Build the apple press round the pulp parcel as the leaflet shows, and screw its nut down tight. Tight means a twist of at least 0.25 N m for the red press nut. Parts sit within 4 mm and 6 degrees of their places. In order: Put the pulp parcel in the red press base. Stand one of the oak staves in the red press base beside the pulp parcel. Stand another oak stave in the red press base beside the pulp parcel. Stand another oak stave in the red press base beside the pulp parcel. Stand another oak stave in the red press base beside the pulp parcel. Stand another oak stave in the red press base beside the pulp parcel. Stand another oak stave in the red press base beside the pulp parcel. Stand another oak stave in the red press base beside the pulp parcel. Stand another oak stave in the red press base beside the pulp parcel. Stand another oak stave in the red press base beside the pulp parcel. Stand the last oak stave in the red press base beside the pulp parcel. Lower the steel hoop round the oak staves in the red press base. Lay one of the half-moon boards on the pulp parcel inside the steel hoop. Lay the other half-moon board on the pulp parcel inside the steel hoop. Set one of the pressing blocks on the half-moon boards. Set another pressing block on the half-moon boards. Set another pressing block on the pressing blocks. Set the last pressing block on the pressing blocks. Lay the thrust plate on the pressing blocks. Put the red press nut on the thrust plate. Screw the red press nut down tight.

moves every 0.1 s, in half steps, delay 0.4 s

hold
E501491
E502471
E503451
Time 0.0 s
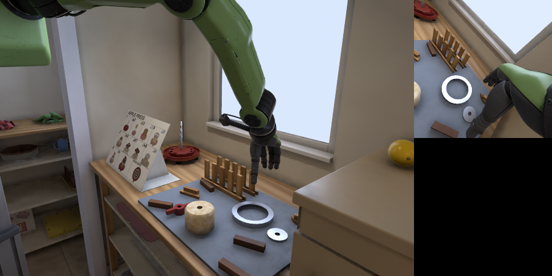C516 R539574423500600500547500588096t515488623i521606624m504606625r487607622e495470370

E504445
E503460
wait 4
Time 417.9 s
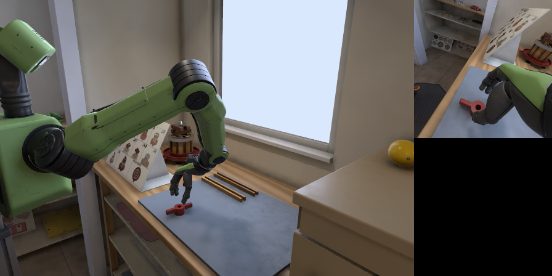C516 R478611458474595484445499583050t515515624i524579625m506580625r490540566e494514401

R499498502
hold
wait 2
R497524501504502495500
R497548501507504487500
R496550499507504487500
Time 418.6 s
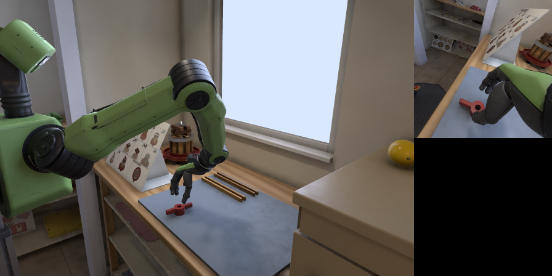C516 R478611458474595484445499583050t515515624i524579625m506580625r490540566e493514401

R498538499507502487500t500503500i500497500m500497500
R497530501506502489500t500508499r500500499
R497524501505502491500t500502500r499500500
R498514499504500495500t500509499i500496500m500496499r500500499
R500504500t500498500i500499500m500499500r500500501
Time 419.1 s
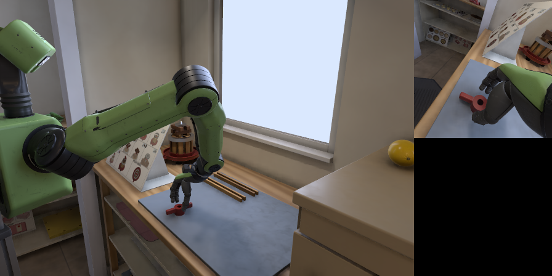C516 R478619458481597488446500584050t515515624i524579625m506580625r490540566e495517400

hold
Rt500501501i500496500m500497501
Rt500504500i500494500m500490500
Rt500502500i500499500m500499500
Rt501512498i500494499m500495498r500500498
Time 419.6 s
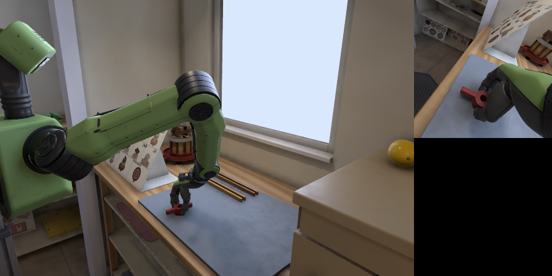C516 R478623458486599492447500585039t515521624i524575625m506575625r490540566e496519400

Rt501521495i499490498m500492497r500500497
Rt501521494i499489498m500490497r500500497
Rr500500497
Rt502521494i499489497m500490497r500500497
Rr500500497
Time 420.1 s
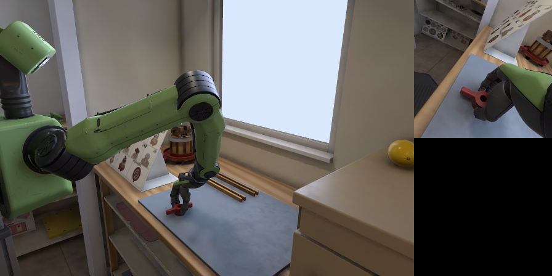C516 R478623459486599492447500585030t516525624i524570625m506570625r490540565e496519400

Rt502522494m499489497r500500497
Rt502523493i498489497r500501497
R500496500i498488497r500501497
R499484502499496504500t502524492m500489496
R506470502497492508500r500501498
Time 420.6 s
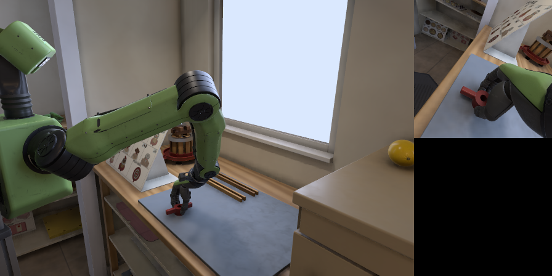C516 R478623459486599492447500585028t515526624i524568625m506569625r490540561e496519400

R535458508494500506500t503526491i498487496m500487495
R567454513492512506500r500501499
R592464516491524501500i498486496r500501499
R602478513492530497500
R607484510491534495500
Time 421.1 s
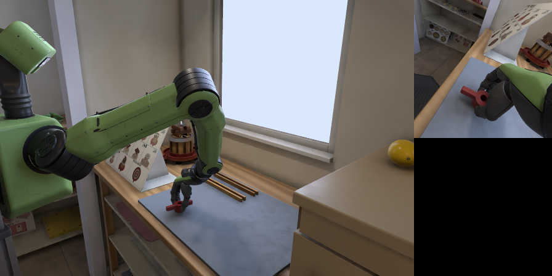C516 R479619459483598490444499583027t515527624i524569625m505569625r490542557e495518400

R608482507491536495500
R607478504493538495500
R604476501496538494500
R603470496496538494500
R602466494496538494500
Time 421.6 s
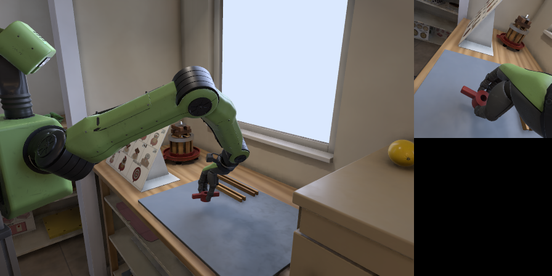C516 R504612462480597487466506594027t515527624i525568625m505569625r490543556e495517401

R599462491496538494500
R596460487498536495500
R593454484500536494500
R590452481500538494500
R586448478502538494500
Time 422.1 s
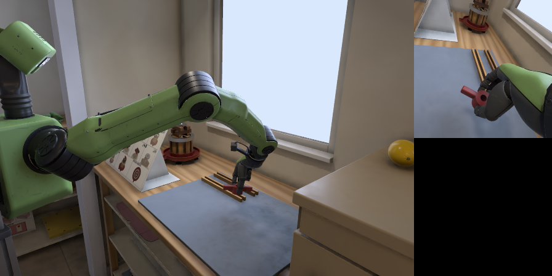C516 R531605462479597490500510599027t515527624i525568625m505569625r490543556e496520402

R583444476502538494500
R578440473502536494500
R575438469504536495500
R571434468504538495500
R566432464506538496500
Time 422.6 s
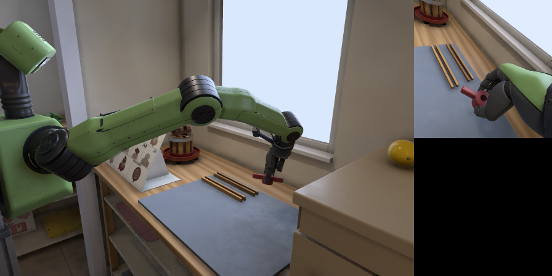C516 R554593457481598497533509594027t515527624i525568625m505569625r490543556e497522403

R560430464506536494500
R554432462509534493500
R531456477506522496500
R512482490
R499498502
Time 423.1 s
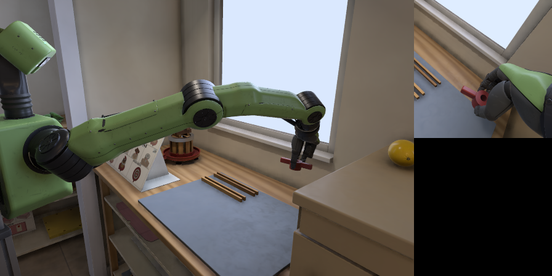C516 R573576449485599508562504578027t516527624i525568625m505569625r490543556e498524404

hold
hold
B500500505
B500500514
B500500525
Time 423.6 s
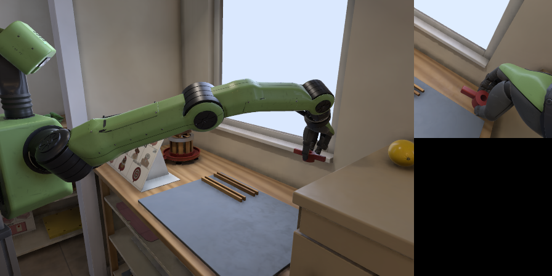C516 R579569445488599513572500569027t516527624i525568625m505569625r490543556e499526404

R499498504 B500500536
R498498506 B500500546
B500500555
B500500562
B500500568
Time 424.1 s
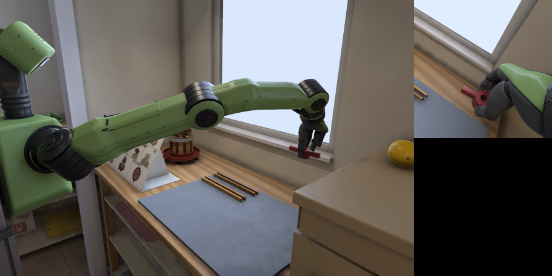C516 R577569455488599512569500573027t516527624i525568625m505569625r490543556e499526409

R498496503 B500500574
B500500579
B500500583
Ri497486496m501487495 B500500584
B500500584
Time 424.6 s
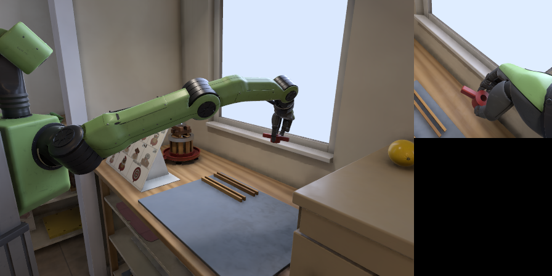C516 R563570498486599509551500586027t516527624i525568625m505569625r490543556e497526434

B500500583
B500500581
B500500577
B500500572
B500500566
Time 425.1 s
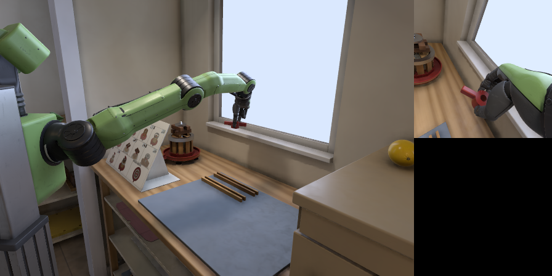C516 R529569551484599504524500597027t516527624i524568625m506569625r490543556e485526470

B500500558
R501498497 B500500549
B500500540
R503496497 B500500531
B500500520
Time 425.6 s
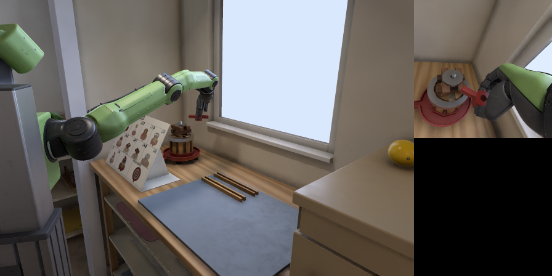C516 R488569586483599500497500600027t516527624i524568625m506569625r490543556e465526497

R501496498 B500500509
R503498497
hold
hold
hold
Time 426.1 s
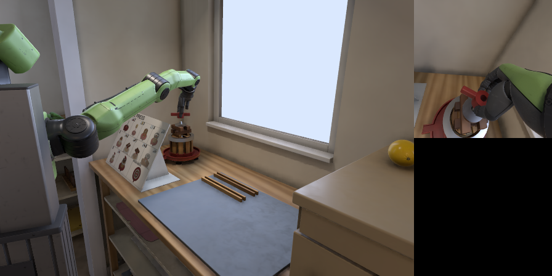C516 R467569599483599498486500599027t516527624i524568625m506569625r490543556e453526509

R498510499501494498500
R499522498503490495500
R499524498503492497500
R499518498
R499510498
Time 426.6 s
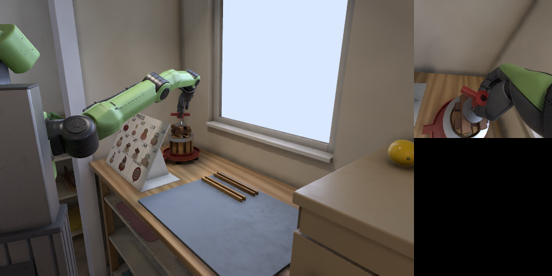C516 R467569598483599498486499599027t516527624i524568625m506569625r490543556e453526509

hold
hold
R500502500t501514497i498493499m500493498
Rt500499500i500499500m500499500
Rt500498500i500501500m500501500
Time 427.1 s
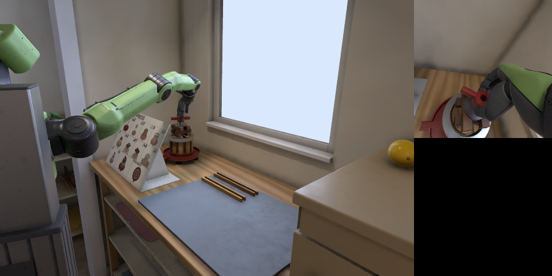C516 R468574598485599499481498598027t516526624i524568625m506569625r490543556e455526508

Rt500497500i500502500m500503500
Rt500497500i500504500m500504500
Rt500493500i500507500m500507500r500499503
Rm500505500r500498506
Ri500503500m500502500r500498508
hold
Rr500499504
R498484501
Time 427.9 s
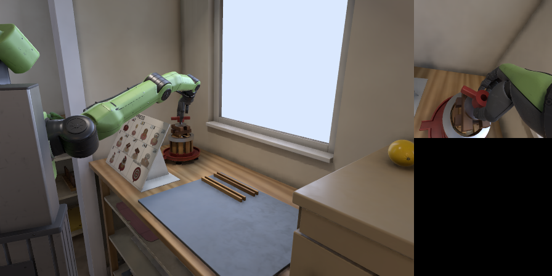C516 R468575598485599499481498598038t516521624i524574626m506574625r490543556e455526508

R498460501r500500502
R498454499
R499474498
hold
hold
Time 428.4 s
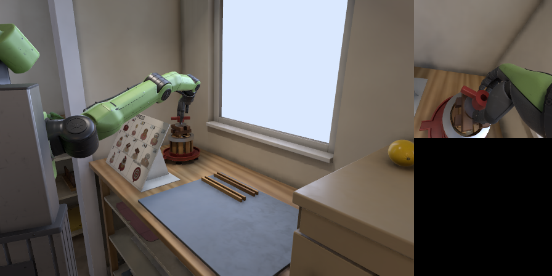C516 R468574598485599499481498598045t516517624i524577625m506576625r490540565e455526508

hold
hold
R498498501
R497500503
hold
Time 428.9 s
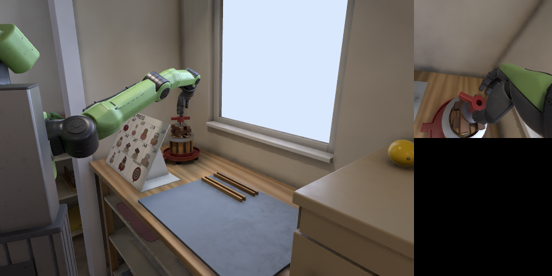C516 R468568598485599499481498598045t516517624i524577625m506576625r490540566e453525509

R498500501
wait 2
R500496500
R500490500e498490501
R498478501e498478501
R498466501e498466501
R500454500e498460501
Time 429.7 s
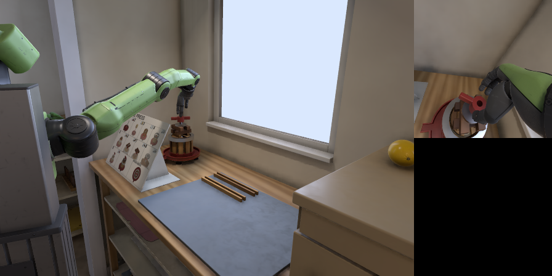C516 R467568598485599499481498598045t516517624i524577625m506576625r490540566e453525509

R500446500e497456503
R500450500e499456502
R500454500e498456501
R500456500500500500500e500458500
R500458500e498460501
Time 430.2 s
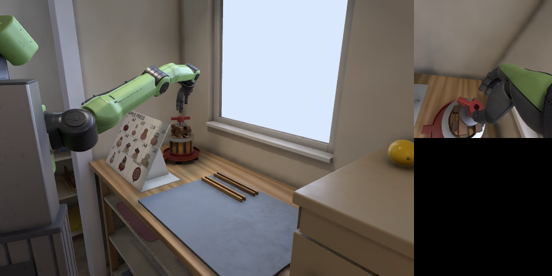C516 R467561598485599499481498598045t516517624i524577625m506576625r490540566e453519509

R500462500e500462500
R500460500e498460501
R500460500e500458500
R498458501e500458500
R498460501e500458500
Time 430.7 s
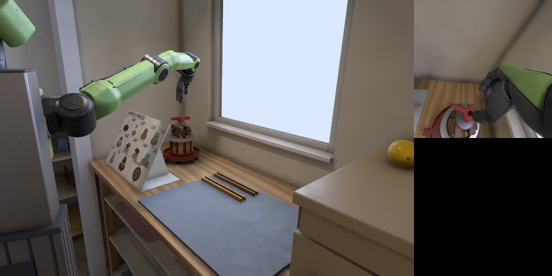C516 R467549598486599499481498598045t516517624i524577625m506576625r490540566e453508509

R500458500e500458500
R500458500e500458500
R500458500e500458500
R500458500e500458500
R500456500e500458500
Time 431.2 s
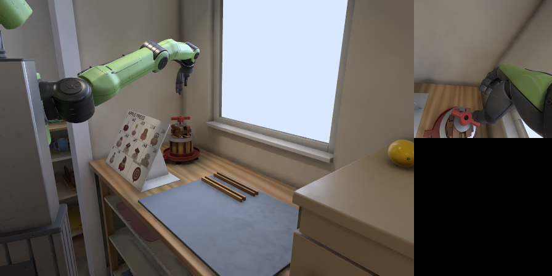C516 R467538598486599499481498598045t516517624i524577625m506576625r490540566e453497509

R500458500e500458500
R500460500e500458500
R500468500e502460499
R500480500e502470499
hold
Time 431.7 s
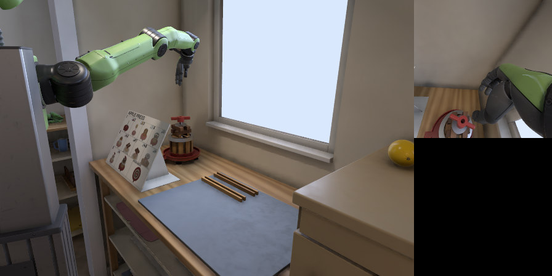C516 R467527598486599499481498598045t516517624i524577625m506576625r490540566e453486509

hold
hold
hold
hold
R506522515514504498500t499505500i500495500m500495500
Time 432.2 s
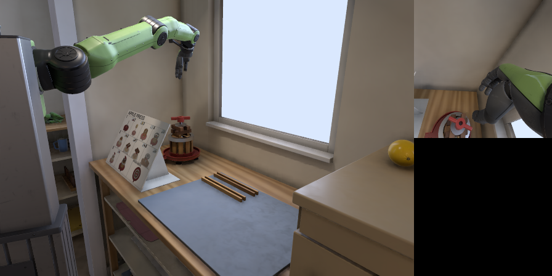C516 R467521598486599499481498598045t516517624i524577625m506576625r490540566e453477509

R515546529530508497500
R517558528539510497500i500495500m500495500
R509554518541512497500t500504500i500494500m500495500
R498546509538512495500i500495500m500495500
R491536498538514495500t500504500i500494500m500495500
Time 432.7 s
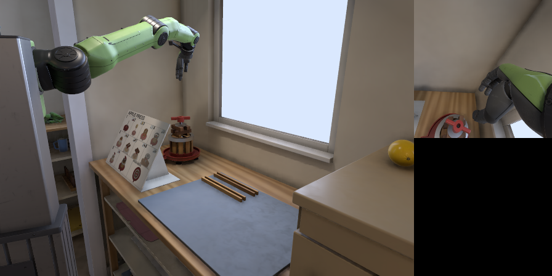C516 R468524600486599505483492598040t515519624i524574626m506574625r490540566e454477508

R486524489538514495500t500504500i500494500m500495500
R486516481536516496500t500504500i500494500m500495500
R489504476536518496500t500504500i499494500m500495500
R490494472535520498500t500504500i499494500m500495500
R490486472533522499500t500504500i500494500m500495500
